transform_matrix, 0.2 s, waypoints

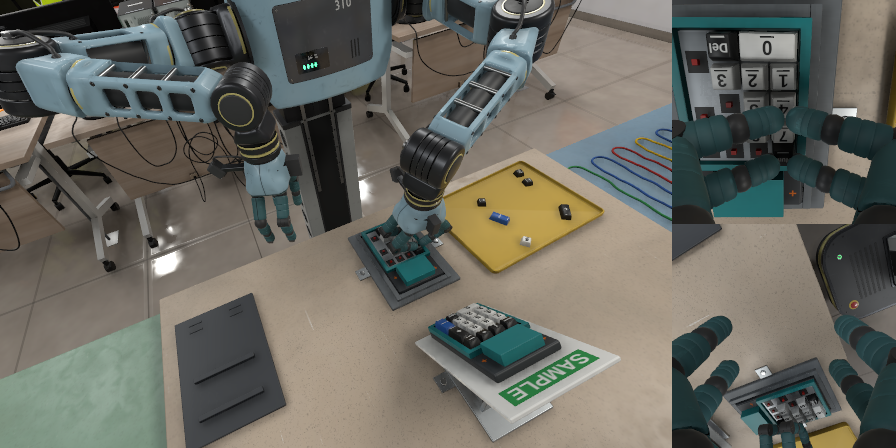R 369 -216 134, 0 0 -100, -90 43 0, 70, tips 19 -43 131, 19 43 131, -19 43 131, -19 -43 131. L 452 -5 31, -18 0 -98, 1 100 0, 0, tips 19 9 108, 19 -8 109, -19 -10 109, -19 10 109. Base. Camera 816 -248 543, -67 18 -72, 39 91 -13
right matrix: -0.429 -0.903 -0.004 0.369 -0.903 0.429 0.002 -0.216 0.000 0.004 -1.000 0.134; gripper: 0.070; thumb: 0.019 -0.043 0.131; index: 0.019 0.043 0.131; middle: -0.019 0.043 0.131; ring: -0.019 -0.043 0.131
left matrix: -0.984 0.012 -0.176 0.452 0.012 1.000 0.001 -0.005 0.176 -0.001 -0.984 0.031; gripper: 0.000; thumb: 0.019 0.009 0.108; index: 0.019 -0.008 0.109; middle: -0.019 -0.010 0.109; ring: -0.019 0.010 0.109
base: 0.000 0.000 0.000

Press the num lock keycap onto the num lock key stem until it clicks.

right matrix: -0.429 -0.903 -0.003 0.368 -0.903 0.429 0.001 -0.215 0.001 0.003 -1.000 0.134; thumb: 0.019 -0.044 0.131
left matrix: -0.984 0.013 -0.175 0.447 0.014 1.000 -0.001 0.008 0.175 -0.004 -0.985 0.041; gripper: 0.017; thumb: 0.019 0.017 0.109; index: 0.019 -0.017 0.109; middle: -0.019 -0.017 0.109; ring: -0.019 0.017 0.109
base: 0.000 0.000 -0.001
